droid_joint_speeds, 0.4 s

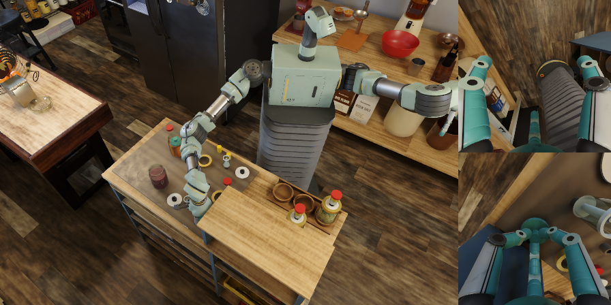R joints 60 43 -51 69 105 -120 -107, 571 -392 44, 0 0 -100, -96 26 0, 14, tips 0 -15 146, 13 8 146, -13 7 147. L joints 116 20 77 114 -82 -101 60, 164 586 281, 0 0 -100, 96 -27 0, 142, tips 0 82 147, 71 -41 147, -71 -41 147. Torso joints 383. Base. Camera 1137 -217 1221, -61 -6 -79, -8 100 -1

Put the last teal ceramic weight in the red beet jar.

[0.32, 0.09, -0.13, 0.11, 0.44, -0.37, 0.33, 1.00, 0.000, 0.004, -0.002, -0.005, -0.004, -0.002, 0.006, -0.003, -0.002, 0.00, 0.00, 0.00, 0.00, 0.00, 0.00, 0.00, 0.00, 0.000, 0.000, 0.000, 0.000, 0.000, 0.000, 0.000, 0.000, 0.000, 0.000, 0.000, 0.000, 0.000]
